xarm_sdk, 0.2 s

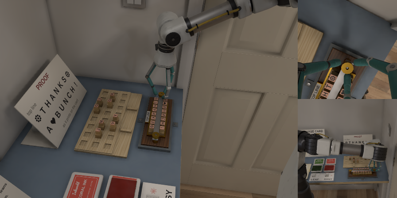R 467 -468 57, 0 0 -100, -95 -31 0, 29, tips 0 -22 200, 19 11 200, -17 10 199. Base. Camera 138 265 691, 36 -68 -64, -86 -50 5
arm.set_servo_cartesian([467.3, -467.9, 56.7, -180.0, 0.1, -71.7])
arm.set_gripper_position(143)
arm.move_thumb(0.0, -21.9, 200.0)
arm.move_index(18.7, 10.9, 199.6)
arm.move_middle(-17.2, 9.7, 199.3)
base.move(0.0, 0.0, 0.0)

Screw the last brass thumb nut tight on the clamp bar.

arm.set_servo_cartesian([467.5, -467.9, 57.6, -180.0, 0.1, -71.8])
arm.set_gripper_position(40)
arm.move_thumb(0.0, -15.6, 199.5)
arm.move_index(13.7, 7.9, 199.6)
arm.move_middle(-13.1, 7.6, 199.3)
base.move(-0.1, 0.0, 0.0)
